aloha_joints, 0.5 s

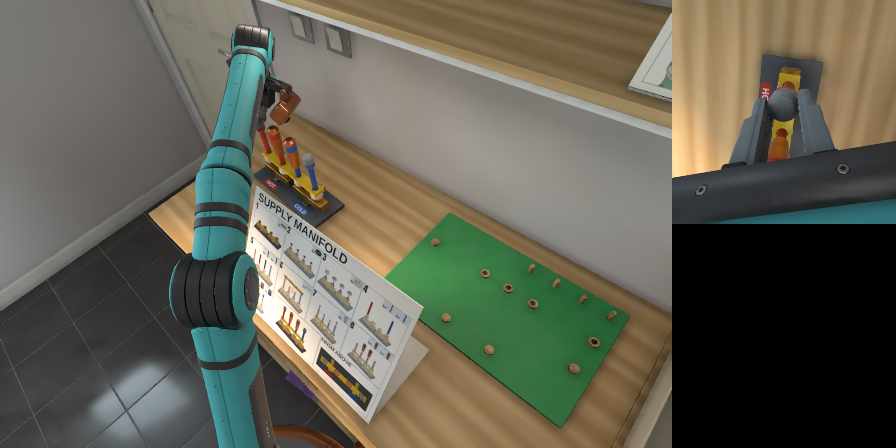R joints -47 26 56 14 90 117, 611 680 203, -10 26 -96, 93 36 0, 25. Base. Camera 269 -177 833, 32 54 -78, 76 -64 -13
[-0.828, 0.458, 0.974, 0.249, 1.574, 2.043, 0.23, 0.000, 0.000, 0.000]

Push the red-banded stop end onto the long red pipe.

[-0.827, 0.463, 0.980, 0.255, 1.570, 2.042, 0.34, 0.000, 0.000, 0.000]
